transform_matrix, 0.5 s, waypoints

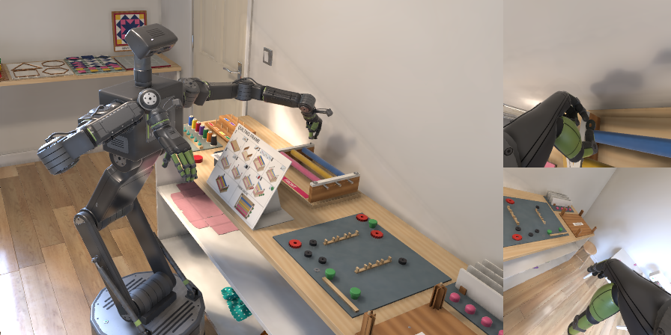R 401 -269 1172, 0 0 -100, 100 -8 0, 96, tips 15 -12 123, 21 106 124, 4 106 125, -13 107 122, -28 104 102. L 429 690 966, 0 -1 -100, 4 -100 1, 9, tips 17 -26 107, 19 -57 109, 7 -44 68, -10 -41 60, -22 -40 54. Base. Camera 1258 -1332 1857, -44 78 -44, 85 52 6
right matrix: 0.081 0.997 0.001 0.401 0.997 -0.081 -0.004 -0.269 -0.004 0.002 -1.000 1.172; gripper: 0.096; thumb: 0.015 -0.012 0.123; index: 0.021 0.106 0.124; middle: 0.004 0.106 0.125; ring: -0.013 0.107 0.122; little: -0.028 0.104 0.102
left matrix: 0.999 0.035 -0.001 0.429 0.035 -0.999 -0.011 0.690 -0.001 0.011 -1.000 0.966; gripper: 0.009; thumb: 0.017 -0.026 0.107; index: 0.019 -0.057 0.109; middle: 0.007 -0.044 0.068; ring: -0.010 -0.041 0.060; little: -0.022 -0.040 0.054
base: 0.000 0.000 0.000

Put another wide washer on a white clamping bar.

right matrix: 0.081 0.997 0.001 0.401 0.997 -0.081 -0.003 -0.268 -0.003 0.001 -1.000 1.172
left matrix: 0.968 0.252 -0.002 0.395 0.252 -0.968 -0.003 0.746 -0.003 0.002 -1.000 0.928; gripper: 0.000; thumb: 0.018 -0.028 0.105; index: 0.020 -0.052 0.106; middle: 0.007 -0.044 0.067; ring: -0.010 -0.042 0.059; little: -0.021 -0.040 0.053
